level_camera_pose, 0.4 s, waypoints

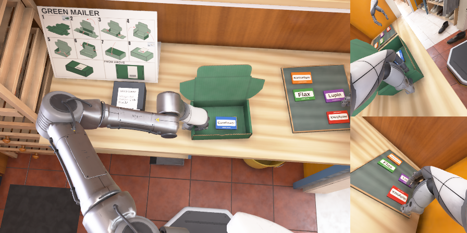R 628 1163 412, 0 100 0, -6 0 100, 64, tips 12 11 134, 25 90 136, 7 91 136, -11 91 131. L 65 1208 372, -9 100 0, -100 -9 -3, 0, tips 17 -35 122, 20 -55 122, 7 -48 68, -11 -47 61. Base. Camera 1246, 0 94 33, 100 1 0
R657791353500600500494500600064t500500500i500500500m500500500r500500500 L516802343491600500400491497000t500500500i500500500m500500500r500500500 B500500500

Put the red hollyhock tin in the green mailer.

R654804356500600500494500600064t500499500i500499500 L516802343491600500400491496000t501477490i504520486r500501500
